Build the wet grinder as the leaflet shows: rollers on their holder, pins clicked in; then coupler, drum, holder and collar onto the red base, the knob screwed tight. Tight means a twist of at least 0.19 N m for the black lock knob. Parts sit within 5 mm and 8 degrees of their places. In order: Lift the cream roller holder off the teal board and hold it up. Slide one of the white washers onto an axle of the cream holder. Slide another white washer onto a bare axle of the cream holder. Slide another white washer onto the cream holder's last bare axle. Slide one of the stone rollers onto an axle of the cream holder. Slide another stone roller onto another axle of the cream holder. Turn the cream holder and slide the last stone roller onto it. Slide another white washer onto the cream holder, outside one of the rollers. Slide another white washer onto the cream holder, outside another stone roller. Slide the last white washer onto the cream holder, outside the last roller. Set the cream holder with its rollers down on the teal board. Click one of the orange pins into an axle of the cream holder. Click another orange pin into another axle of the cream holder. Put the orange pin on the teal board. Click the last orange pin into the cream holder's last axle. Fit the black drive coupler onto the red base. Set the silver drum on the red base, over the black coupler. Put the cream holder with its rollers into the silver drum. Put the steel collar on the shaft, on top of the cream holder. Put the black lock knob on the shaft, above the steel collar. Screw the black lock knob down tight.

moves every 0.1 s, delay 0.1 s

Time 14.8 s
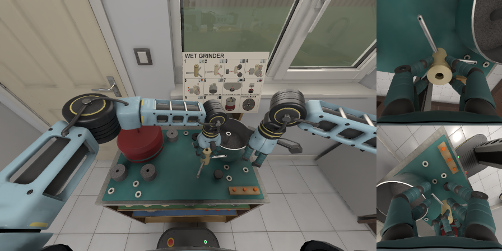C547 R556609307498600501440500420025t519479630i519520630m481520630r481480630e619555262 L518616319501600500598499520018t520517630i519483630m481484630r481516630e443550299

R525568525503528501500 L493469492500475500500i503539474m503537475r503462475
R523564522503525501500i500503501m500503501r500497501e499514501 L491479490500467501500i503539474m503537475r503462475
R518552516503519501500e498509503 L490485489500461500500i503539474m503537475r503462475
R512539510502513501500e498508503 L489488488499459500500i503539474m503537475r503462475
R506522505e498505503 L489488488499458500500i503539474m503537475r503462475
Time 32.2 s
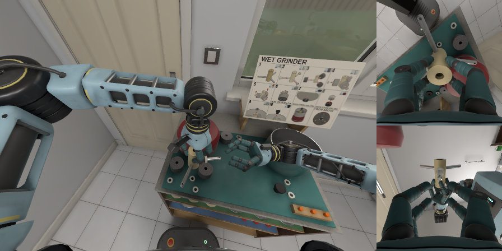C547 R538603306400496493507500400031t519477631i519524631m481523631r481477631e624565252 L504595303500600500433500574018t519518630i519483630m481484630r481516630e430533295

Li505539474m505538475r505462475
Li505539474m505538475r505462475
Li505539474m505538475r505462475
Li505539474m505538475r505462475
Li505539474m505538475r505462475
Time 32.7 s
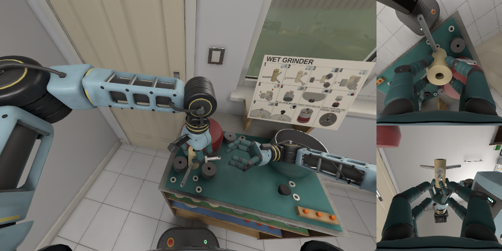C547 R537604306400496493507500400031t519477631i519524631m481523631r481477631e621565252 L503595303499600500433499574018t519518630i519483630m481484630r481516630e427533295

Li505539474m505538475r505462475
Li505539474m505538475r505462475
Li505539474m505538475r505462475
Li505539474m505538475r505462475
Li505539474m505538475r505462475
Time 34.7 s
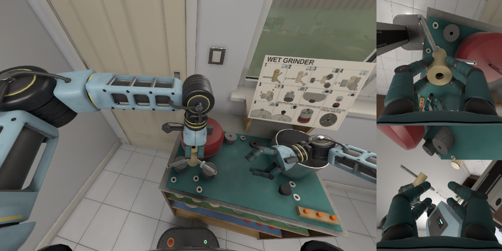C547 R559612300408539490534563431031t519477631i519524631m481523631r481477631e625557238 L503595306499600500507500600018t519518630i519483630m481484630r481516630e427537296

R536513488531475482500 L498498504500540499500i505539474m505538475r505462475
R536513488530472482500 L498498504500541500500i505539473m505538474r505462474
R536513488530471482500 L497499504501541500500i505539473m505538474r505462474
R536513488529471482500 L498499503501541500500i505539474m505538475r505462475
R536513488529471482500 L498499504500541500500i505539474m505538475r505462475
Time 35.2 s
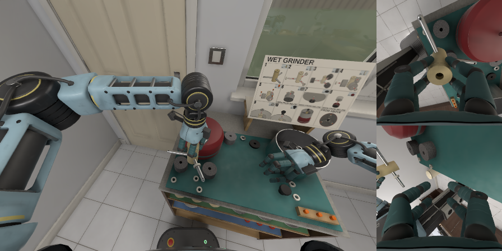C547 R575618296425565485566572480031t519477631i519524631m481523631r481476631e626555233 L502595308500600500560500580018t519518630i519483630m481484630r481516630e427540297

R535513487529471482500e500497479 L498498504500541500500i505539474m505538475r505462475
R535512487528470482500e498496477 L497498504500540500500i505539473m505538474r505462474
R536513487527470482500 L497499503500538499500i505539473m505538474r505462474
R536513487523468482500 L498499502500532499500i505539474m505538475r505462475
R536513488519466481500 L498499502500525500500i505539474m505538475r505462475
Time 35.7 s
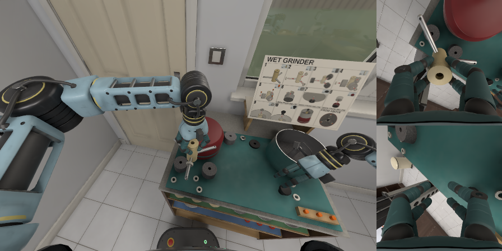C547 R592625291452587491578547541031t519477631i519524631m481523631r481476631e625552222 L502595310500600500595500531018t519518630i519483630m481484630r481516630e426543297

R535513488514463481500 L499499501501516500500i505539474m505538475r505462475
R535513488512462480500 Li505539473m505538474r505462474
R535514488510461480500 Li505539473m505538474r505462474
R535514487509461479500 Li505539474m505538475r505462475
R533514488508463480500 Li505539474m505538475r505462475
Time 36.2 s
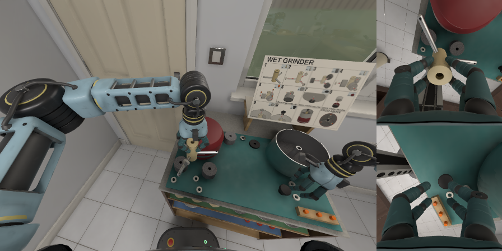C547 R605630287478597492557519580031t519477631i519524631m481523631r481476631e624550219 L502596311500600500599500513018t519518630i519483630m481484630r481516630e426543297

R530516489507467482500e498496490 Li505539474m505538475r505462475
R523516491506474486500e498497492 Li505539473m505538474r505462474
R516515493504482490500e499499496 Li505539473m505538474r505462474
R508510495503489494500e499500498 Li505539474m505538475r505462475
R503505497 Li505539474m505538475r505462475
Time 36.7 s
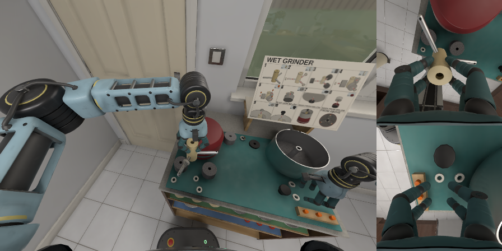C547 R618637283502600498520502598031t519477631i519524631m481523631r481476631e623549216 L502596311500600500599500513018t519518630i519483630m481484630r481516630e426543298

Li505539474m505538475r505462475
Li505539473m505538474r505462474
Li505539473m505538474r505462474
Li505539474m505538475r505462475
R499502499 Li505539474m505538475r505462475
R499510500 Li505539474m505538475r505462475
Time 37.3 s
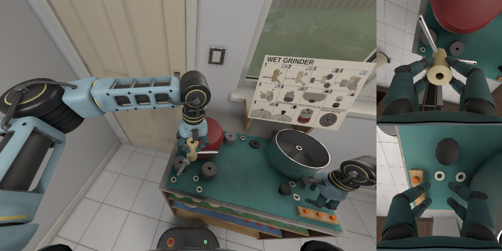C547 R619638283505600500516500599031t519477631i519524631m481523631r481476631e623548215 L502595311500600500599500513018t519518630i519483630m481484630r481516630e426543298

R499519500 Li505539473m505538474r505462474
R500528500 Li505539473m505538474r505462474
R500531500 L499498499i505539473m505538474r505462474
R499526499 Li505539474m505538475r505462475
R499518499500501499500 Li505539474m505538475r505462475
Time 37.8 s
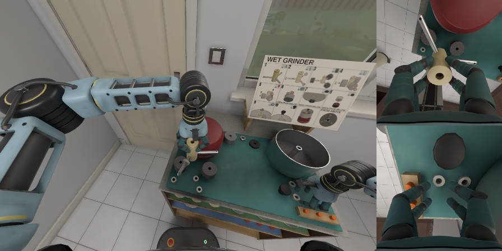C547 R619648283505600499516500599031t519477631i519524631m481523631r481476631e624550221 L502595311500600501599500513018t519518630i519483630m481484630r481516630e426543297

Li505539474m505538475r505462475
Li505539473m505538474r505462474
R499501499500500500500 Li505539473m505538474r505462474
Rt500505500i500495500m500495500r500505500 Li505539473m505538474r505462474
Li505539474m505538475r505462475
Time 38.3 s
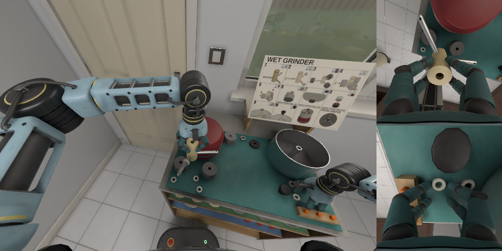C547 R619651283505600499517500599031t519477631i519524631m481523631r481477631e625551222 L502595311500600501599500513018t519518630i519483630m481484630r481516630e426543298

Rm500495500r500505500 Li505539474m505538475r505462475
Rt500505500i500495500m500495500r500505500 Li505539474m505538475r505462475
R499501498i500494500 Li505539473m505538474r505462474
Li505539473m505538474r505462474
Rm500499500 Li505539473m505538474r505462474
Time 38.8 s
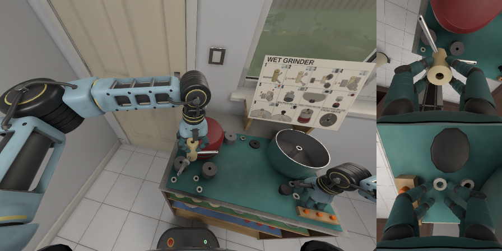C547 R619651284505600500517500599024t519482631i519522632m481516631r481484631e625551222 L502595311500600500599500513018t519518630i519483630m481484630r481516630e426543298

Rt500502499i500495498m500497499r500503499 Li505539474m505538475r505462475
Li505539474m505538475r505462475
Rt500503499r500503499 Li505539473m505538474r505462474
Ri500495499 Li505539473m505538474r505462474
Li505539473m505538474r505462474
Li505539474m505538475r505462475
Li505539474m505538475r505462475
Li505539473m505538474r505462474
R499495499 Li505539473m505538474r505462474
R499488499 Li505539473m505538474r505462474
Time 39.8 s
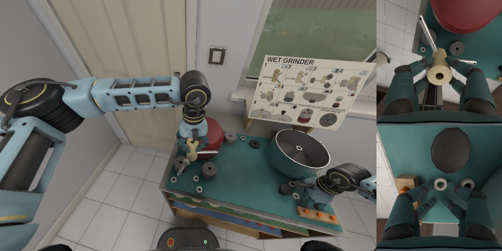C547 R619651283505600499517500599023t519484631i519522631m481514630r481487630e625551222 L502595311500600500599500513018t519518630i519483630m481484630r481516630e426543298

R497475500499501501500 Li505539474m505538475r505462475
R494463501499502502500 Li505539474m505538475r505462475
R486455503498507507500e497497486 Li505539473m505538474r505462474
R476453506497512513500e498501491 Li505539473m505538474r505462474
R465454510495519520500 Li505539473m505538474r505462474
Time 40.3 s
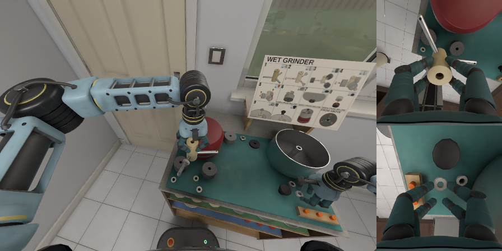C547 R617641284503600498519501598022t519483631i519522631m481513630r481487630e624549218 L502595311500600500599500513018t519518630i519483630m481484630r481516630e426543297

R457456513493524525500 Li505539474m505538475r505462475
R450459515492527529500 Li505539474m505538474r505462474
R447462516490528530500 Li505539474m505538474r505462474
R446466516487528531500 Li505539473m505538474r505462474
R445470516483527531500 Li505539473m505538474r505462474
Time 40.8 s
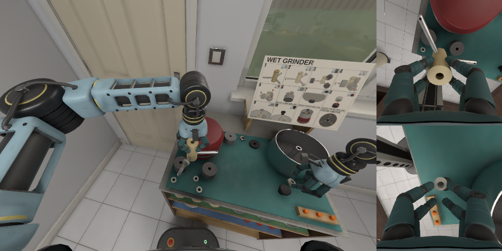C547 R598623290466594494548523585022t519483631i519522631m481513630r481487630e624551220 L502596311500600500599500513018t519518630i519483630m481484630r481516630e426543297

R445474516481525531500 Li505539473m505538474r505462474
R445477516479524530500 Li505539474m505538474r505462474
R445479516478523530500 Li505539474m505538474r505462474
R445480516477523530500 Li505539474m505538474r505462474
R445483515475521530500 Li505539473m505538474r505462474
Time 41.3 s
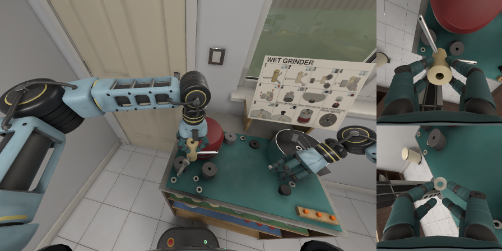C547 R576613296429569489554564554022t519483631i519522631m481513630r481487630e626554230 L502596311500600501599500513018t519518630i519483630m481484630r481516630e426543297

R445487515474519530500 Li505539473m505538474r505462474
R445491516472516530500 Li505539474m505538474r505462474
R445496516471514530500 Li505539474m505538474r505462474
R446499516470511529500 Li505539474m505538474r505462474
R448501514471509528500 Li505539473m505538474r505462474
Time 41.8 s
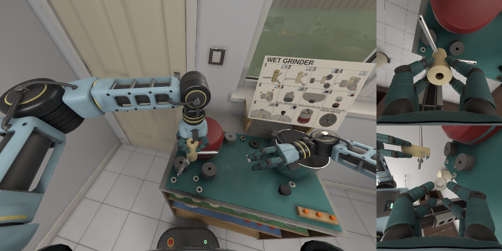C547 R553608302406531489530595513022t519483631i519522631m481513630r481487630e625559243 L502596311500600501599500513018t519518630i519483630m481484630r481516630e426543297

R455501511475507524500 Li505539473m505538474r505462474
R465501508481506519500 Li505539474m505538474r505462474
R477501505487505512500 Li505539474m505538474r505462474
Li505539474m505538474r505462474
Li505539474m505538474r505462474
